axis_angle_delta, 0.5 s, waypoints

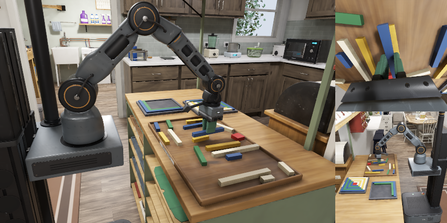R 549 -62 63, -1 0 -100, -7 100 0, 17. Base. Camera 103 -757 435, 33 88 -35, 94 -35 2

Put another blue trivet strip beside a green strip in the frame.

position: -4.4 18.4 1.0; rotation: 0.00 0.00 1.00 30.0; gripper: 0.0
base: 0.0 0.0 0.0
